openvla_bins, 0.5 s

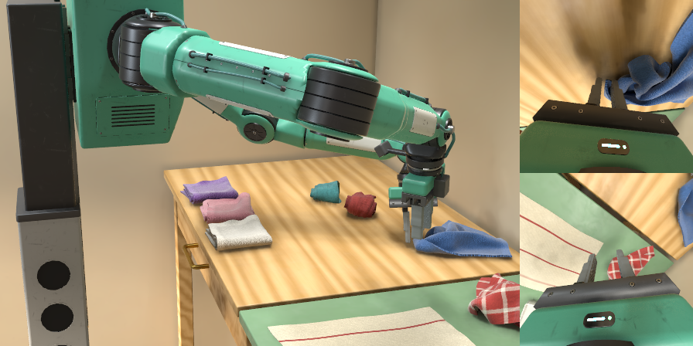R 312 105 1471, 4 91 40, 50 -37 78, 39. L 365 153 1805, 3 100 0, 99 -3 -15, 18. Base. Camera 846, 0 -95 -30

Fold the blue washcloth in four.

128 128 128 128 128 128 90 127 130 125 134 128 128 41 128 128 128
